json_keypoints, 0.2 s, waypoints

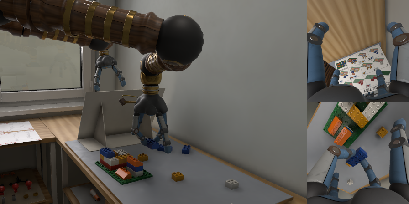R 584 -146 132, 0 0 -100, 100 1 0, 25, tips 0 -22 177, 124 0 174, 0 23 178, -116 0 177. L 725 555 253, 10 -23 -97, 92 38 1, 195, tips 0 110 179, 110 0 179, 0 -110 179, -110 0 179. Base. Camera 33 -1056 469, 52 84 -18, 85 -52 2
{"right": {"points": [583.6, -146.0, 252.4, 561.8, -146.7, 132.3, 606.6, -146.1, 132.5], "thumb": [0.0, -21.8, 177.4], "index": [124.1, 0.0, 174.1], "middle": [0.1, 22.5, 177.6], "ring": [-115.8, 0.0, 177.1]}, "left": {"points": [712.9, 582.4, 369.7, 824.4, 596.4, 254.0, 625.5, 513.6, 252.9], "thumb": [0.0, 109.7, 178.8], "index": [109.8, 0.0, 178.8], "middle": [0.0, -109.8, 178.8], "ring": [-109.8, 0.0, 178.8]}, "base": [0.0, 0.0, 0.000]}

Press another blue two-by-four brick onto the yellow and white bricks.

{"right": {"points": [549.8, -93.0, 246.7, 535.2, -94.0, 126.6, 565.2, -92.7, 126.7], "thumb": [0.0, 1.8, 162.6], "index": [129.4, 0.0, 169.9], "middle": [0.1, -12.9, 153.1], "ring": [-115.7, 0.0, 177.1]}, "left": {"points": [713.0, 582.3, 369.4, 824.4, 596.3, 253.7, 625.5, 513.6, 252.7]}, "base": [-0.1, 0.1, 0.000]}
